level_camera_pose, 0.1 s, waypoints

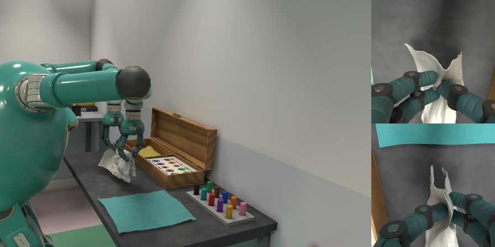R -180 383 1230, 0 100 1, -87 0 -49, 0, tips 0 9 140, 12 25 146, -12 23 146. L -280 385 1366, 0 100 0, 88 1 48, 0, tips 0 12 143, 12 -3 142, -12 1 145. Base. Camera 508, 1 19 98, 100 -6 0
R455596557500600501413500451000t500500500i500500500m500500500 L430596591500600500588501548000t500500500i500500500m500500500 B500500500

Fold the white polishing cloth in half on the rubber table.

R456591560499600500414499449000t500511492i500484495m500483494 L430591594498600498587502548000t500482491i500506496m500518490 B500501500
